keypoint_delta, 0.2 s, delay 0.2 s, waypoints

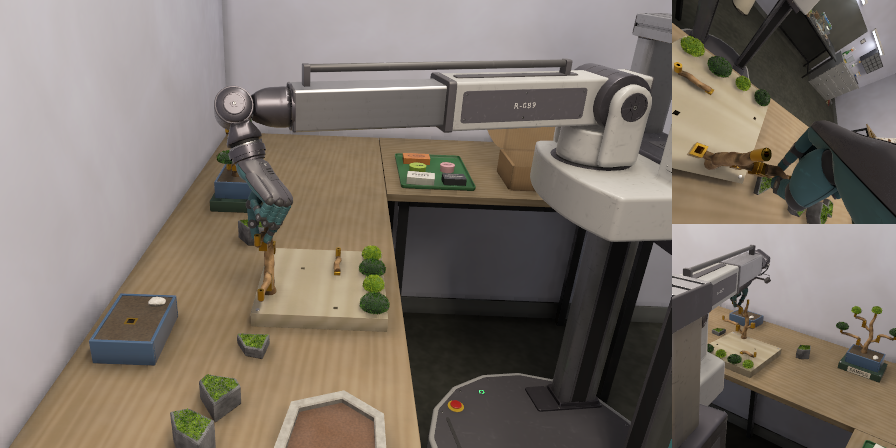R -121 470 955, -26 95 -18, 90 17 -41, 0, tips 15 37 122, 16 60 122, 7 33 70, -8 29 64, -17 31 56. Base. Camera 622, 1 42 91, 100 -3 0

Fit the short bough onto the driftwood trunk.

R499500502497500499505501495t501493499i499506501m500501504r500500503l500500503 B500500500
